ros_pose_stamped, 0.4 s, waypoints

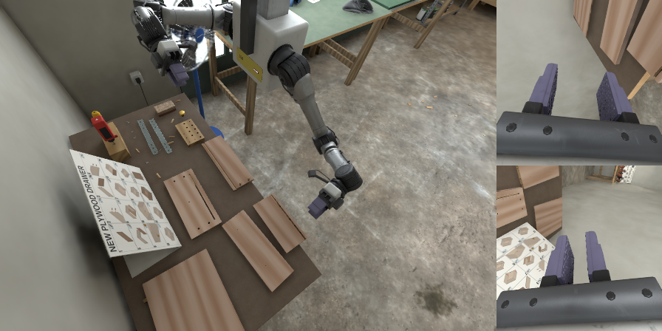R 477 171 1230, -3 90 -43, -28 40 87, 19. L 281 689 955, 95 11 -29, -30 10 -95, 50. Base. Camera 664 775 1700, -33 -41 -85, -82 57 5
right_pose: {position: {x: 0.4768, y: 0.1706, z: 1.2303}, orientation: {x: -0.126, y: 0.835, z: 0.532, w: 0.061}}
right_gripper: {position: 0.0186}
left_pose: {position: {x: 0.2812, y: 0.6891, z: 0.9549}, orientation: {x: -0.562, y: 0.573, z: -0.368, w: 0.470}}
left_gripper: {position: 0.0502}
base: {forward: 0.0000, left: 0.0000, turn_left: 0.000}

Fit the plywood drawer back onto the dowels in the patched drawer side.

right_pose: {position: {x: 0.4772, y: 0.1710, z: 1.2306}, orientation: {x: -0.126, y: 0.835, z: 0.532, w: 0.062}}
left_pose: {position: {x: 0.2494, y: 0.6595, z: 0.8468}, orientation: {x: -0.516, y: 0.545, z: -0.445, w: 0.489}}
base: {forward: 0.0001, left: 0.0000, turn_left: 0.000}
